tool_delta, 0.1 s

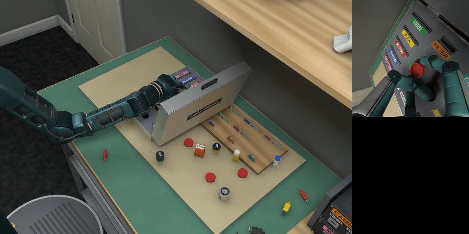R 30 965 994, 48 68 56, -44 73 -52, 43, tips 0 28 103, 27 15 153, -27 15 152. Base. Camera 1900, 1 75 67, 100 -1 0

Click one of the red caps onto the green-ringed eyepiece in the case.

R500505505501500500502t500504501i500500500m500500500 B500500500
